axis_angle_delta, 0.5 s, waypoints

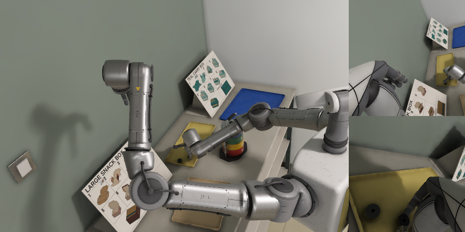R 793 5 821, 0 0 -100, 82 -57 0, 10, tips 15 32 134, 17 69 135, 7 47 69, -11 46 61. L 603 351 1392, 0 -1 -100, -87 50 0, 104, tips 9 10 133, 25 -112 135, 6 -113 135, -11 -113 131. Base. Camera -263 792 1995, 68 -47 -56, -65 -75 -15

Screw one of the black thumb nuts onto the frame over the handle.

right position: -1.0 -2.0 8.8; rotation: 0.05 0.01 1.00 7.4; gripper: 0.0; thumb: 0.0 0.8 -0.2; index: 0.1 -0.7 -0.2; middle: 0.0 0.1 -0.1; ring: 0.0 0.0 0.0
left position: 0.0 0.0 0.0
base: 0.0 0.0 0.0
